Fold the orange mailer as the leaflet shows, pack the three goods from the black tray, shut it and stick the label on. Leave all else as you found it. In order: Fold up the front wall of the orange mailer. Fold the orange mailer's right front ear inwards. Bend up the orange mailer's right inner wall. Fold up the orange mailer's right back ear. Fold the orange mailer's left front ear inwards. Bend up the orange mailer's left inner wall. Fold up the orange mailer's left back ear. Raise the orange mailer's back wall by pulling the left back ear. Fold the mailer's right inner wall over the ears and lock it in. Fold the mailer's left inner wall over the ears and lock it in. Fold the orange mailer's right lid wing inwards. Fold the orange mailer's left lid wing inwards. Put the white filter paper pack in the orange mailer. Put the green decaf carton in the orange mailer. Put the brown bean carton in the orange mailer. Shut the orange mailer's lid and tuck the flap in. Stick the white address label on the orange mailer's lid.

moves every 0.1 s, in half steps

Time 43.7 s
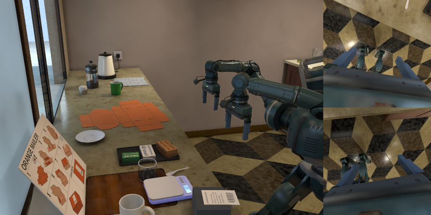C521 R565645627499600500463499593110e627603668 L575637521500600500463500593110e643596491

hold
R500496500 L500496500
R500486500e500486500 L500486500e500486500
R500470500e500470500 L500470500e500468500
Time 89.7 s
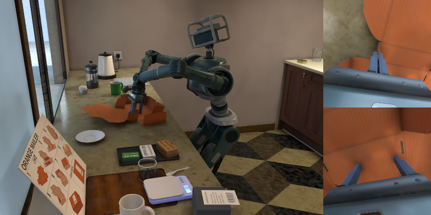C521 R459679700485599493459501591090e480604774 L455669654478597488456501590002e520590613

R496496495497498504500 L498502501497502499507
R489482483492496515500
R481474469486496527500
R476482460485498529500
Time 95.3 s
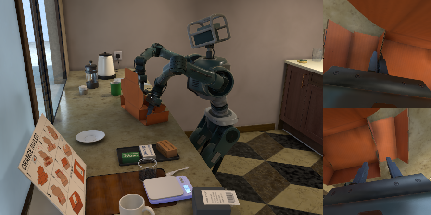C521 R462656723495600496452501587051e488596796 L477676665465592481452500588002e519586616

R497502499499500498497
hold
R497502499500500500497
hold
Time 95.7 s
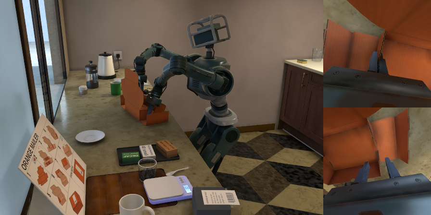C521 R462656723495600495452502587045e488596796 L477676665465592481452500588002e519586616

R497502499500500500497
hold
R497502499502500499497
hold
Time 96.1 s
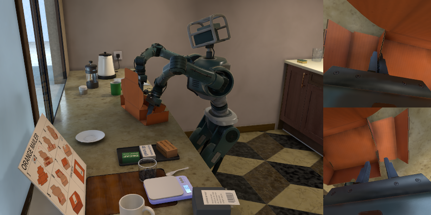C521 R462656723495600496452501587039e488596796 L477676665465592481452500588002e519586616

R497502499500500500497
hold
R497502499500500500497
hold
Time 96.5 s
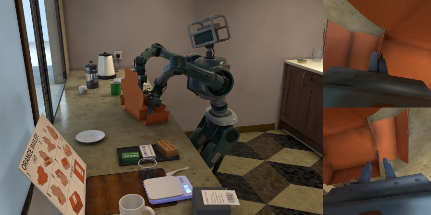C521 R462656723495600496452501587033e488596796 L477676665465592481452500588002e519586616

R497502499499500498497
hold
R497502499500500500497
hold
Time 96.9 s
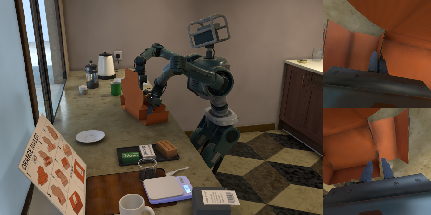C521 R462656723495600495452502588027e488596796 L477676665465592481452500588002e519586616

R497502499500500500497
hold
R497502499502500499497
hold
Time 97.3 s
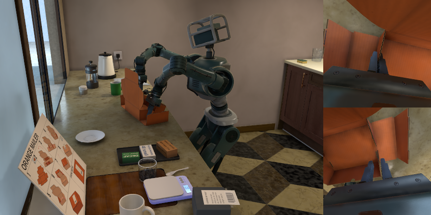C521 R462656723495600496452501587021e488596796 L477676665465592481452500588002e519586616

R497502499500500500497
hold
R497502499500500500497
hold
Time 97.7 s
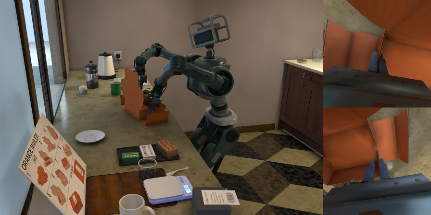C521 R462656723495600496452501587015e488596796 L477676665465592481452500588002e519586616

R497502499499500498497
hold
R497502499500500500497
hold
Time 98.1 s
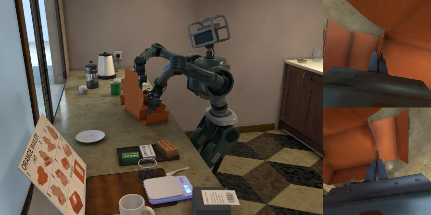C521 R462657723495600495452502587007e488596796 L477676665465592481452500588002e519586616

R497500499500500500497
hold
R497504499 L502522499503500492490
R495516498
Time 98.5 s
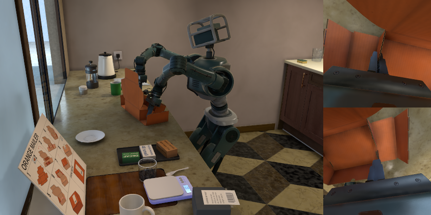C521 R462656723495600495452502587000e488596796 L477677665465592480452500588002e519586616

R490530498
R475540490e489510481
R462542481
R466542481
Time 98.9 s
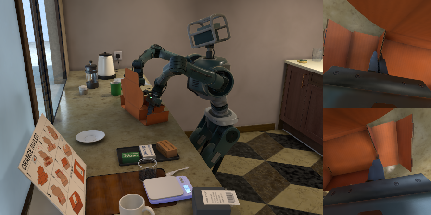C521 R457662721494600495452502588000e486598793 L477677665465592480452500588002e519586616

R480538490 L501520497503500492525
R492528497 L501502497502500495500
L498482496499500498500
L503478501493500512500
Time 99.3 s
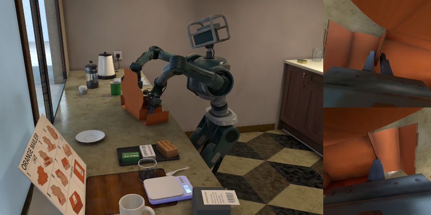C521 R454666719494600495452502588000e485600791 L478676665466592481452501588018e520586616

L509496505486500522500
L512510505485502525500
L507508505487502524473e483494542
L503506505492500515500
